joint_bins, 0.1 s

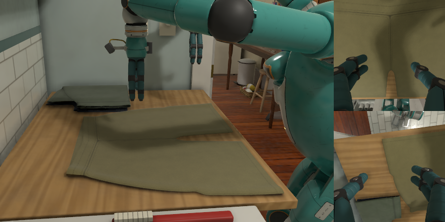R joints 148 45 -125 100 -43 62 128, 446 -69 196, 0 -1 -100, -31 95 -1, 87, tips 0 -53 145, 12 51 146, -12 51 146. L joints 98 68 -71 84 -82 95 -35, 542 289 158, -1 0 -100, 29 -96 -1, 87, tips 0 52 146, 12 -51 146, -12 -51 146. Torso joints 458. Base. Camera 248 1142 412, 22 -92 -33, -97 -24 2

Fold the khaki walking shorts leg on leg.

129 128 128 129 128 128 128 176 128 128 128 128 128 128 128 128 128 128 129 128 129 128 128 129 176 128 128 128 128 128 128 128 128 128 128 133 140 120
